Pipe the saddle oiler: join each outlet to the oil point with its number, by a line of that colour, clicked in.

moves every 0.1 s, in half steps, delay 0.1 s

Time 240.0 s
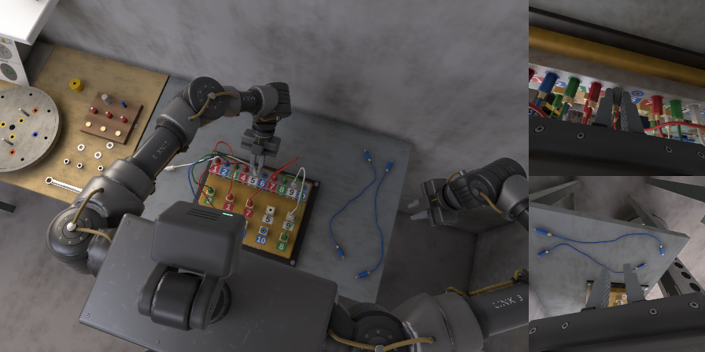C573 R592765303470595497511500401021e629668254 L482792344480579442595500468013e456697354

L500498502
L500496502
hold
hold
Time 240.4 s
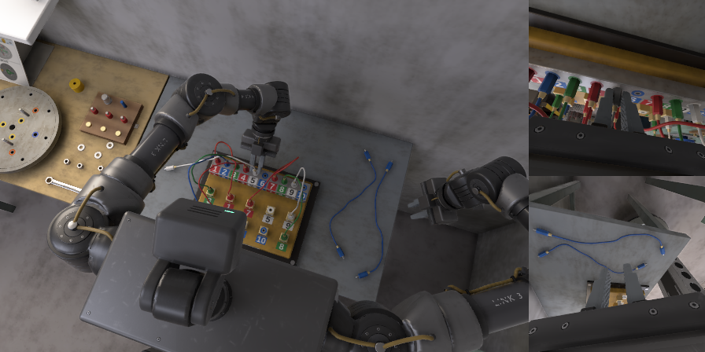C573 R592765304470595497511500401021e629668254 L482792344480580443595500468013e454696355

hold
hold
L500498502500500500510
L500500502500500500504
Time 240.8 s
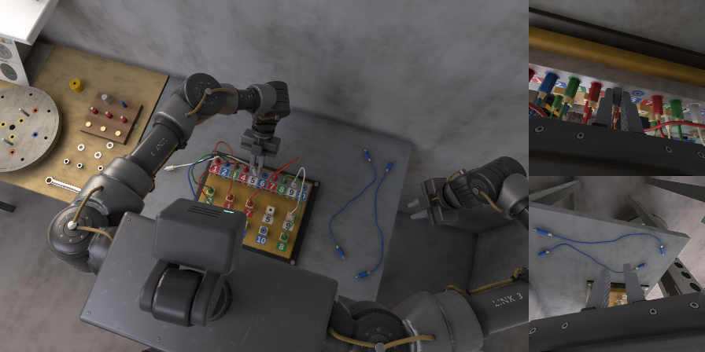C573 R592765303470595497511500401021e629668254 L482792344481580443595500468013e454696355

hold
hold
hold
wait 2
L500494502
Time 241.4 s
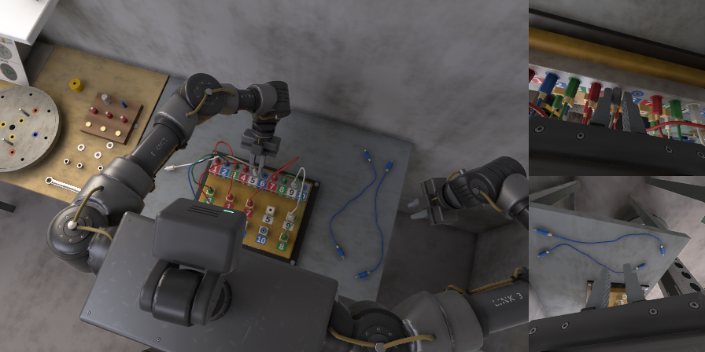C573 R592765303470595497511500401021e629668254 L482792344481580443595500468017e455696355

L503484508
L506470517
L509462523
L507454531500498500500
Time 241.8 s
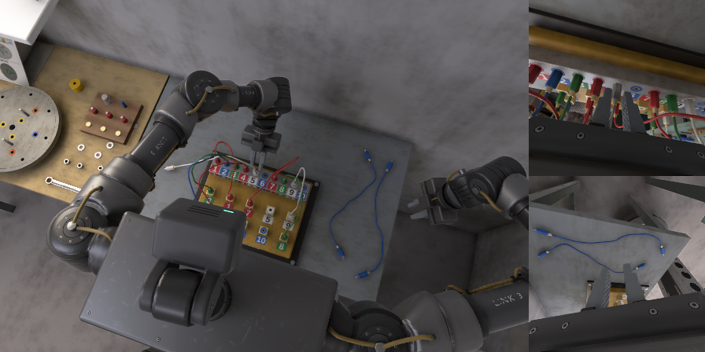C573 R592765303470595497511500401021e629668254 L483786348481580443595500468017e456692356

L504454534502494500500
L496460539508488497500
L486472542512480497500
L477482547516474496500
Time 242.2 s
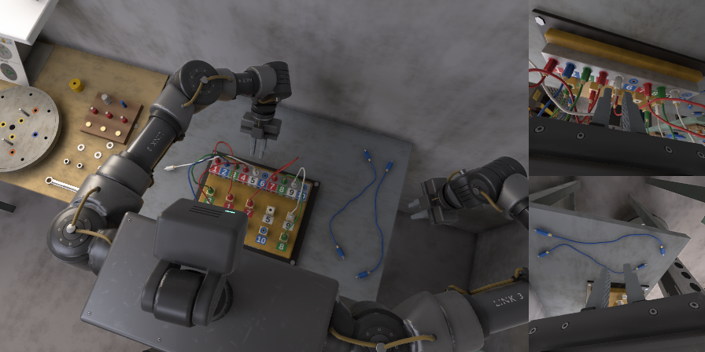C573 R592765303470595497511500401021e629668254 L482778356488584447598500478017e450686360

L473488549520468496500
L473490549522468496500
L473490549522466498500
L473490547520466500500
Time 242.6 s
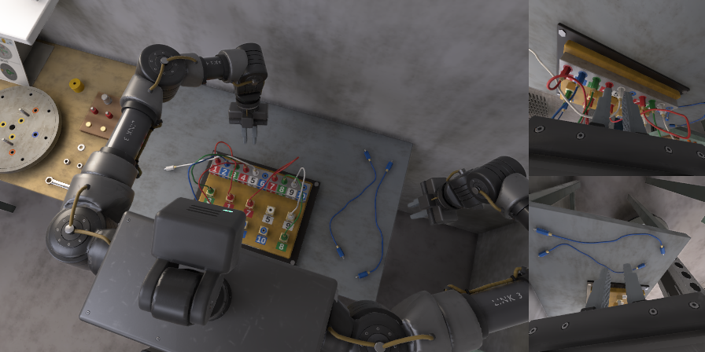C573 R592765303470595497511500401021e629668254 L477777365500590457600500499017e432683366

L473490547520466502500
L471490547520468502500
L471490547521468504500
L471490547521468506500
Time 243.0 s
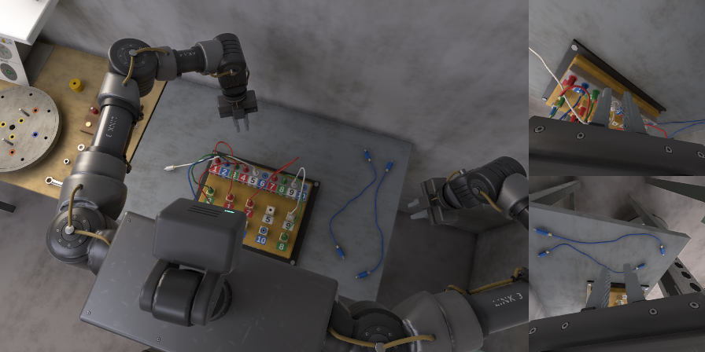C573 R592765303470595497511500401021e629668254 L471774375506596472597500523017e418681368

L471492547521466506500
L468494540521466506500
L465496532519466508500
L460500520517468510500
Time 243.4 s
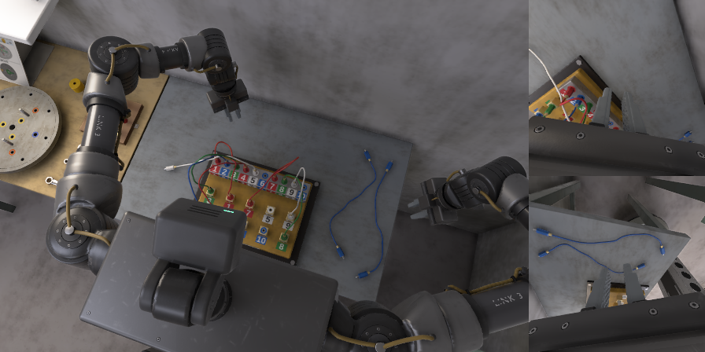C573 R592765303470595497511500401021e629668254 L465773383507599487589500546017e410680368

L457502511517468510500
L454506503517466512500e472496499
L454506501515466512500
L454506501515466512500
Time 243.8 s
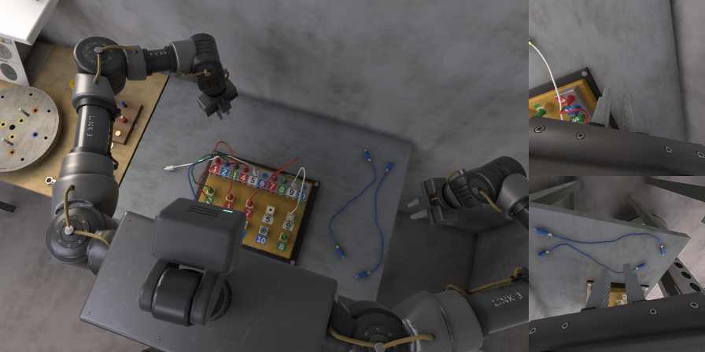C573 R592765303470595497511500401021e629668254 L454774385499600502574500568017e404679367

L454508501514466515500
L454508499512466517500e500488500
L454506499512466517500e512482503
L454506501512466517500e514476502
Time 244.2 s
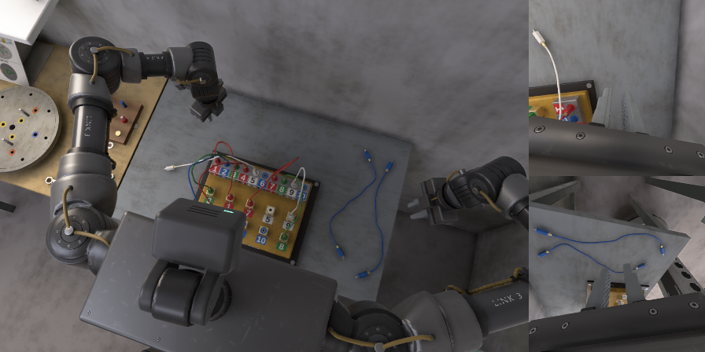C573 R592765303470595497511500401021e629668254 L446776385488599508557500582017e403678368

L454506499510466517500e516482502
L454506499510466517500
L454508499508466519500e522498502
L454506501506466519500e530496503
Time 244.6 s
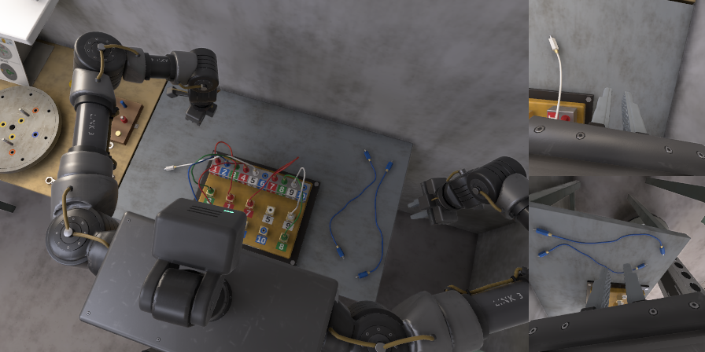C573 R592765303470595497511500401021e629668254 L436777385474596510536500593017e406676368

L456506501506466519500e528496501
L456506499504466520500e532494501
L455508497502466520500e534500500
L455508495502466520500
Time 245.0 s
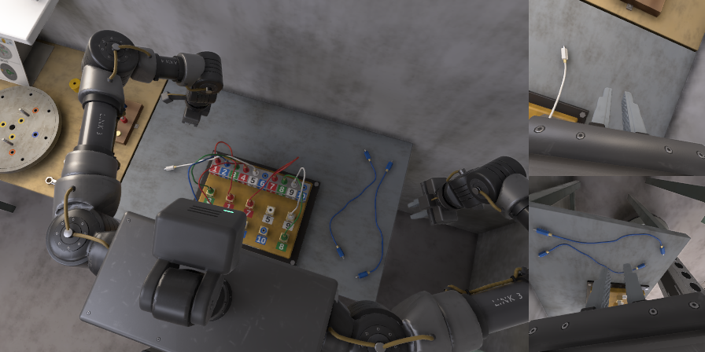C573 R592765303470595497511500401021e629669254 L427778385459591505512500599017e413675368

L458512484500468520500e530516499
L464520466498468522500e542522497
L472526449498468522500e544526495
L480536426498466522500e544538493
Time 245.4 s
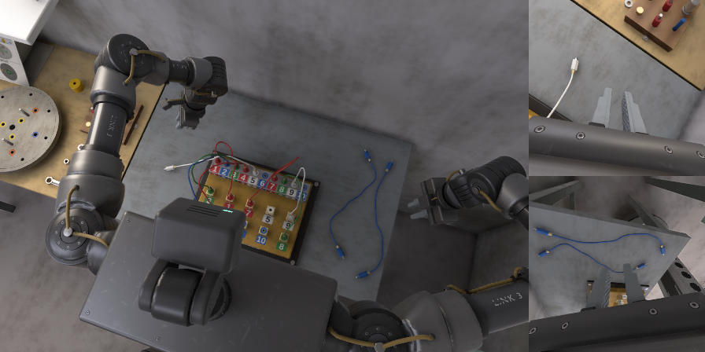C573 R592765303470595497511500401021e629668254 L419782378446584493488500599017e420680368

L485540415496468523500e539548490
L487544415494470521500e541550488
L488546425494474517500e535552486
L492546445495480513500e525552485
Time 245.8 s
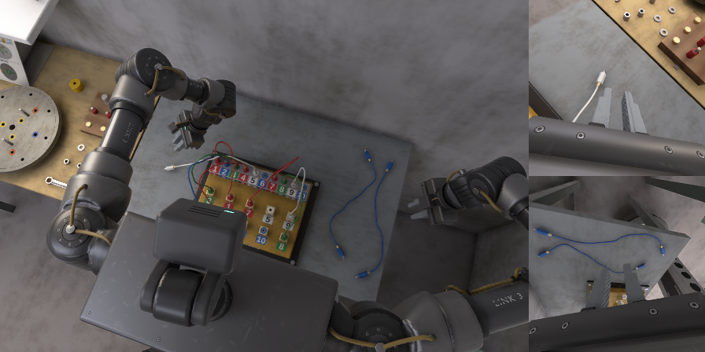C573 R592765303470595497511500401021e629668254 L416792360437574477465500594017e428690365

L494544462497488508500e517548486
L494534481498494504500
L497524492
hold
